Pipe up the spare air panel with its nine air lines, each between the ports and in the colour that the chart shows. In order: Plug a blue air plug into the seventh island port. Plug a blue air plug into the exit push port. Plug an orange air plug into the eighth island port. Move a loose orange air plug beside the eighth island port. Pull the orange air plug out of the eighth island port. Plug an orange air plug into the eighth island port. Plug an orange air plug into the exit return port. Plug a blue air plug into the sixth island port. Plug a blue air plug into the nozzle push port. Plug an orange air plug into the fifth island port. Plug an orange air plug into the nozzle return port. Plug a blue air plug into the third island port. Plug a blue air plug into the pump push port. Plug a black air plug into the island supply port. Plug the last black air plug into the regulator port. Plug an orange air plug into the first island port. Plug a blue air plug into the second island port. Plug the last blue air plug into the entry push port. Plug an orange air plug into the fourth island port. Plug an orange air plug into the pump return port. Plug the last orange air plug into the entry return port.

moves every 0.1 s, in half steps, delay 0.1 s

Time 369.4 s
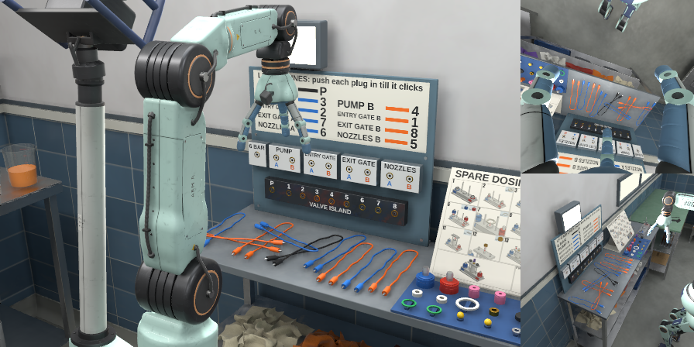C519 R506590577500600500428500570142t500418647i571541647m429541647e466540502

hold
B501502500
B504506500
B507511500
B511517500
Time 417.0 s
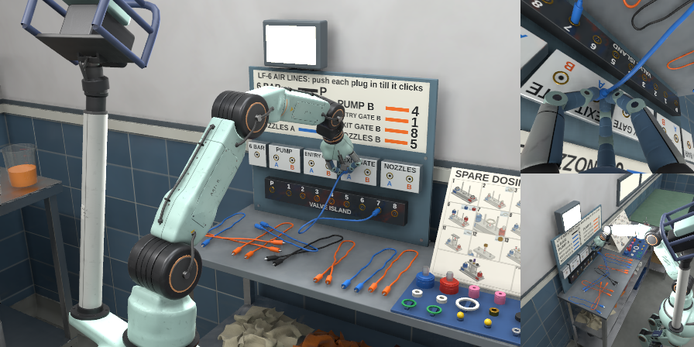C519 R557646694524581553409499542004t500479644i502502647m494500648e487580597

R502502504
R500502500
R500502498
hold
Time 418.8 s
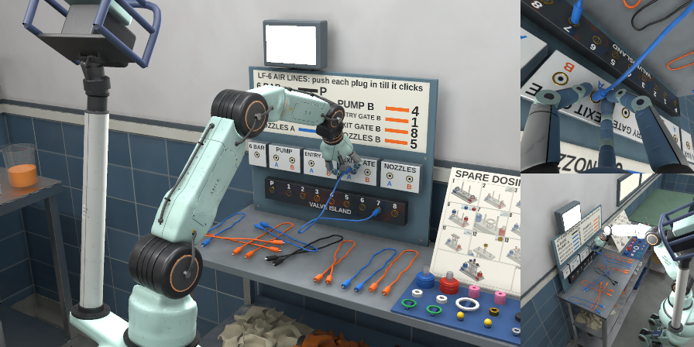C519 R557646694524581553409500542016t500468646i506503646m492504647e486579596

hold
hold
R493486489
R483472476498502502500
R473462454497516512500
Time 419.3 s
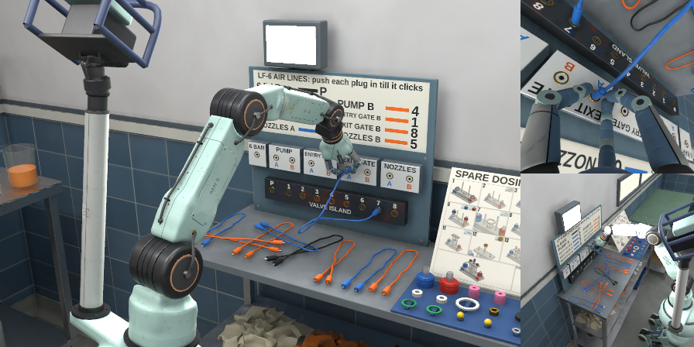C519 R555643691524581553409499542016t500468646i506503646m492504647e485577594

R464466439494532523500
R465478433491546531500
R471492437488554535500
R480508440486562538500
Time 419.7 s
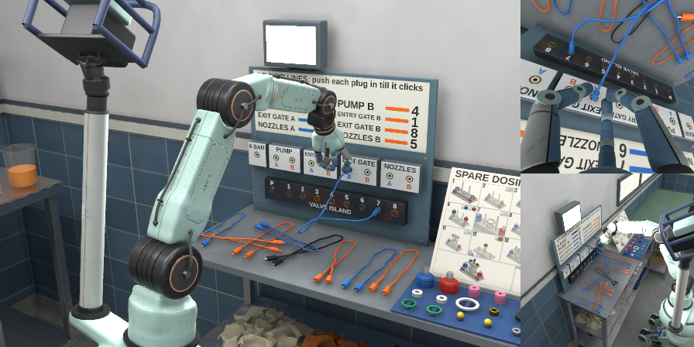C519 R548639679522587543424487564016t500468646i506503646m492504647e480571588

R486520443484566536500
R491528449483568530500
R495534450483570528500
R497536452482572524500
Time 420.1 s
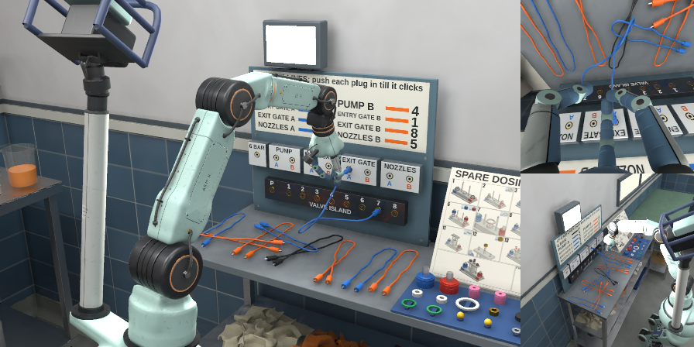C519 R545645665514597522475482595016t500468646i506503646m492504647e480571588

R497536454480574520500
R499538454478574516500
R499540454477572512500
R501540454477574508500
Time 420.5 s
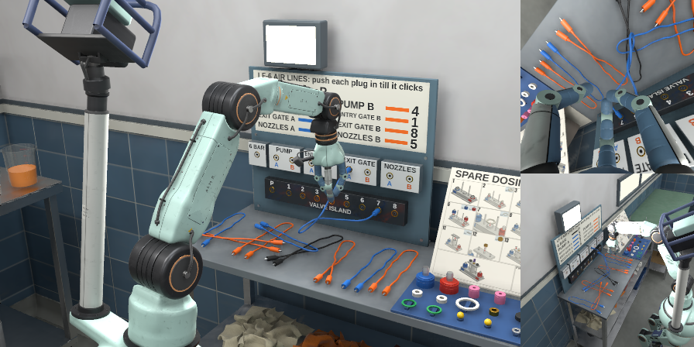C519 R544652656508600503524495597016t500468646i506503646m492504647e482573590

R501540456476574504500
R499542454476572500500
R499544452474572497500
R497544450471572493500
